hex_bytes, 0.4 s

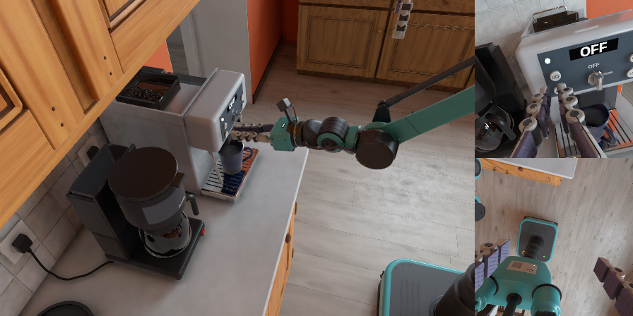R 352 447 844, 0 100 0, 31 0 95, 116. L -44 676 746, -88 26 39, 41 0 91, 12. Camera 952, -5 72 69, 100 7 0

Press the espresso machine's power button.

7E57F77FB80080080000075265756B802804802528
